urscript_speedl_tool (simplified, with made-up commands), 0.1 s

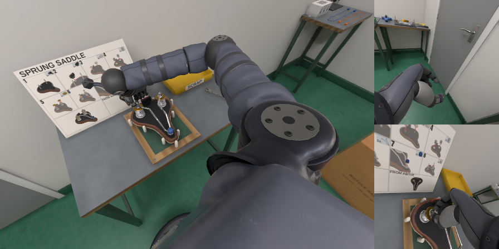R -214 489 473, -1 100 0, 6 0 100, 2, tips 15 34 124, 16 60 126, 7 44 71, -10 40 63, -22 41 57. L -566 487 6, -32 67 67, 90 0 43, 19, tips 15 -23 125, 15 -70 125, 7 -44 74, -10 -41 66, -21 -39 60. Base. Head -50 53. Camera 1418, 0 80 59, 100 0 0

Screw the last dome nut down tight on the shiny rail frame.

right: speedl(in_tool([0.000, 0.000, 0.000, 0.00, 0.00, 0.00]), a=5)
right: rq_move(233)
right: set_thumb([-0.022, -0.002, 0.000])
right: set_index([0.023, -0.003, 0.001])
right: set_middle([0.000, 0.000, 0.000])
right: set_ring([0.000, 0.000, 0.000])
right: set_little([0.000, 0.000, 0.000])
left: speedl(in_tool([0.000, 0.000, 0.000, 0.00, 0.00, 0.00]), a=5)
left: rq_move(203)
left: set_thumb([0.000, 0.000, 0.000])
left: set_index([0.000, 0.000, 0.000])
left: set_middle([0.000, 0.000, 0.000])
left: set_ring([0.000, 0.000, 0.000])
left: set_little([0.000, 0.000, 0.000])
set_base([0.000, 0.000, 0.00])
set_head([0.00, 0.00])
